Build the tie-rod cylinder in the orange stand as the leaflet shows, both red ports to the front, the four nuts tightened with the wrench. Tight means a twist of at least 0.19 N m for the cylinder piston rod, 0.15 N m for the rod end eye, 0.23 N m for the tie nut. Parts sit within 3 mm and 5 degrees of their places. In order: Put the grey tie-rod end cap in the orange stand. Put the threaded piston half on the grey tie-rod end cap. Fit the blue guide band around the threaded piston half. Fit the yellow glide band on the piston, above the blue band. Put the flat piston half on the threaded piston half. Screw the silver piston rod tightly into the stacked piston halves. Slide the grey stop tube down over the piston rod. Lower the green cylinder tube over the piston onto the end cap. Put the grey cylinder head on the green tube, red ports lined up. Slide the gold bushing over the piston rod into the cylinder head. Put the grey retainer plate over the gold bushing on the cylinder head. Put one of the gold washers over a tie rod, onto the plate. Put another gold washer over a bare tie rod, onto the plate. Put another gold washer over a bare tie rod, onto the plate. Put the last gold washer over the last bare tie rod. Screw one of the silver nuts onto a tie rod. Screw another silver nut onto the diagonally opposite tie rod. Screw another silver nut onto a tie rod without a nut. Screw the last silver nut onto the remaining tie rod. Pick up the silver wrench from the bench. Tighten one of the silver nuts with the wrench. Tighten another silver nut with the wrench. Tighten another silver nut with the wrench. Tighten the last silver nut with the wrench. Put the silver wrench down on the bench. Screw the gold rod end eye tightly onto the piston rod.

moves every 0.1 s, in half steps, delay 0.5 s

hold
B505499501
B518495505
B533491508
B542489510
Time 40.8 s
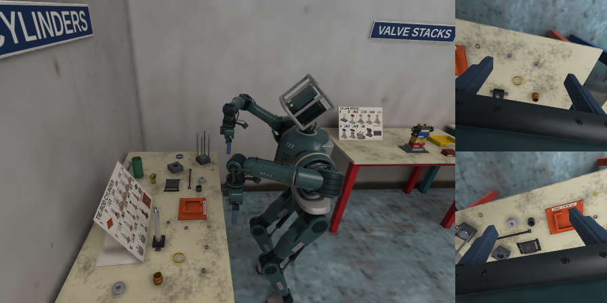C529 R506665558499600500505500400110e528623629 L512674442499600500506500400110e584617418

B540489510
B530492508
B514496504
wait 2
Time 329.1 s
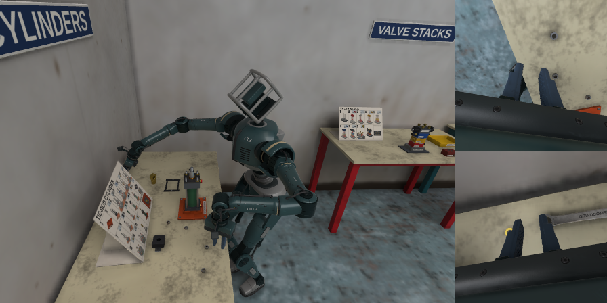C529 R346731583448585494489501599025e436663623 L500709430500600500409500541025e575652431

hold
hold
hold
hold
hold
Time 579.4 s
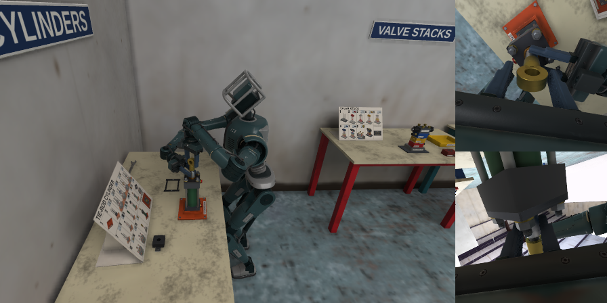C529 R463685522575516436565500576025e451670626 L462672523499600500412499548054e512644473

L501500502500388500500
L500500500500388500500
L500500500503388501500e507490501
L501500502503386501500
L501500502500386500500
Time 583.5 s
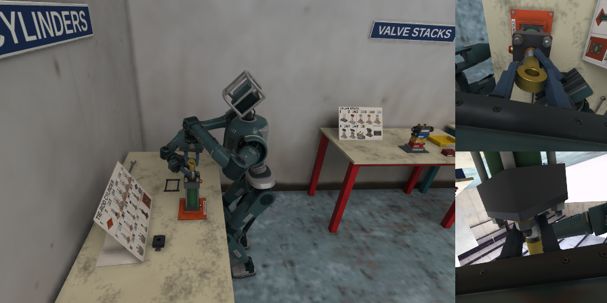C529 R463685522575517436565500576025e451670627 L462672523499600500404499530041e513644473

L503500501500616500500e499506498
L503500501500616500500
L503500501500608500500
L502500499500566500500
L502500499500522500500
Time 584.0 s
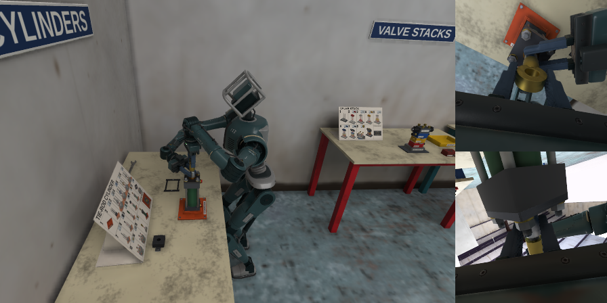C529 R463685522575517436565500576025e451670626 L462672523499600500471500596041e511646473

L502500499500504500500
hold
hold
L502500499500498500513
hold
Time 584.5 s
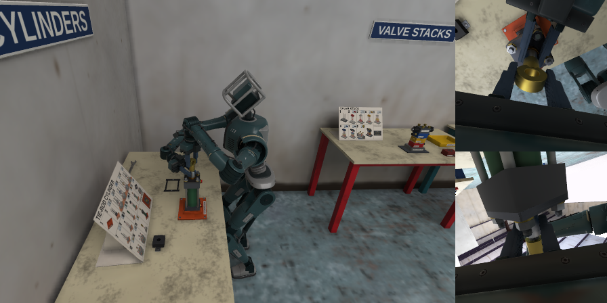C529 R463685522575517436565500576025e451670626 L462672523499600500561501579041e510648473

hold
hold
L500500500500492500500
L500500500500452500500e504492500
L500500500500410500500
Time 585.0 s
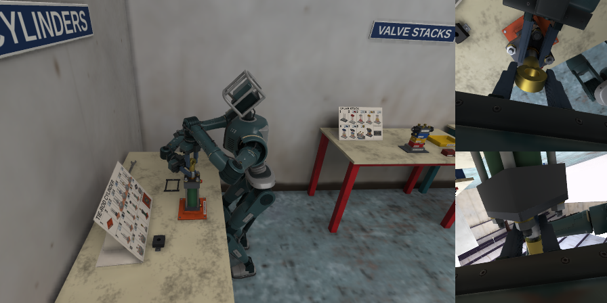C529 R463685522575517436565500576025e451670626 L462672523499600500562501578046e510648473

L499500498500392500500
L499500498500388500500e506490500
L500500500500388500500
L502500499502388499500
L502500499502388499500e508492499
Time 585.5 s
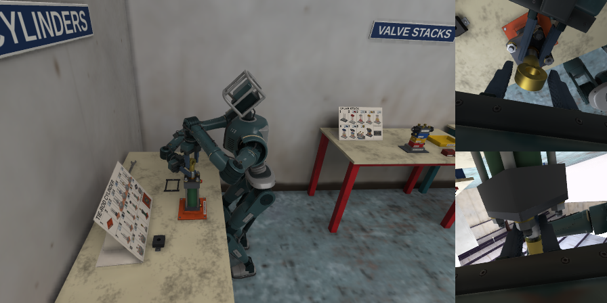C529 R463685522575516436565500576025e451670627 L462672523499600500540501592054e511647473

L500500500500388500500
L500500500500388500500
L502500499500388500500e507490501
L502500499500386500500
L500500500500386500500
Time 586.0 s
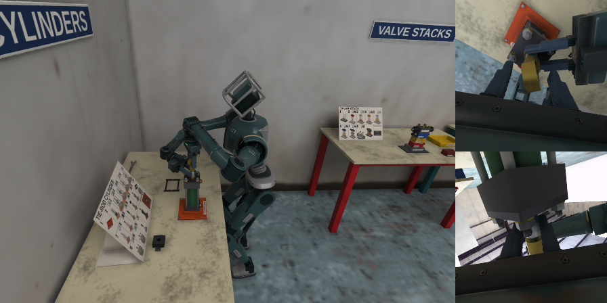C529 R463685522575516436565500576025e451670626 L462672523499600500440499580054e512645473

L500500500500388500500e504490500
L501500502502388499500
L503500501502388499500
L500500500500388500500e507490501
L501500502500388500500
